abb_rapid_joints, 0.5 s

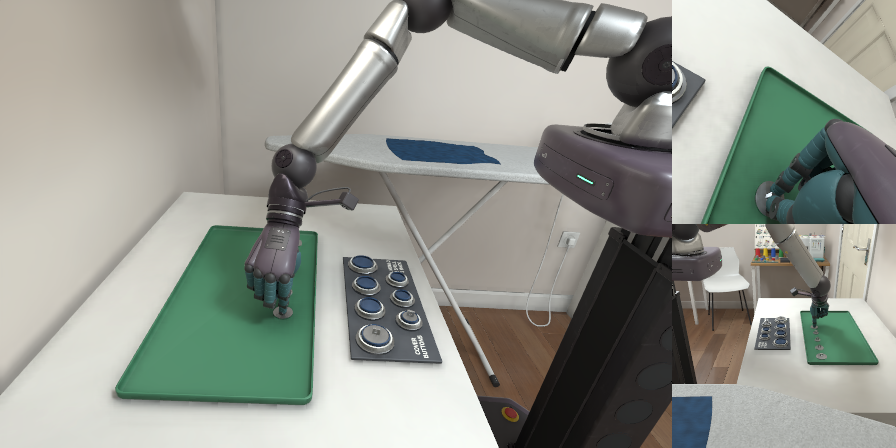R joints 27 79 33 79 7 32 -107, 559 66 23, 0 0 -100, 13 99 0, 0, tips 15 36 124, 17 50 125, 7 44 72, -10 40 64, -21 39 57. Torso joints 782. Camera 492 576 433, -2 -90 -44, -100 -2 8
MoveAbsJ [27.4,79.4,33.0,78.6,7.2,32.2,-107.4], vmax, fine, tool0;
g_MoveTo 0.0;
Set_thumb [14.9,35.9,124.5];
Set_index [16.8,49.9,125.1];
Set_middle [6.5,43.8,71.9];
Set_ring [-9.6,40.0,63.5];
Set_little [-21.1,39.1,57.3];
Set_torso [781.9];

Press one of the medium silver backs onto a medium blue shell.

MoveAbsJ [29.2,74.8,33.7,84.5,8.4,29.8,-105.4], vmax, fine, tool0;
Set_thumb [16.1,45.4,121.7];
Set_index [17.1,47.0,123.1];
Set_middle [6.5,43.9,66.2];
Set_ring [-9.5,40.0,58.1];
Set_little [-20.6,39.9,52.9];
